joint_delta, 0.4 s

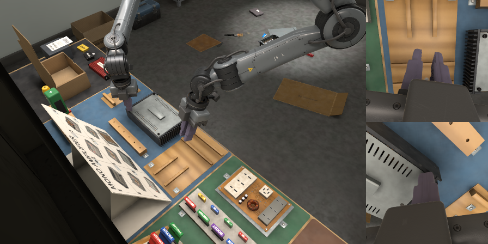R joints -3 11 -34 80 -21 -70 5, 310 -101 68, 0 0 -100, 76 -65 1, 0. L joints -19 39 -38 108 -4 -52 45, 277 208 132, 34 -7 -94, -20 -98 0, 17. Torso joints 767. Base. Camera 645 677 868, -40 -53 -75, -74 66 -7

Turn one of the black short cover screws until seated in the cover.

R497499505503495495500503 L500500500501500499500500
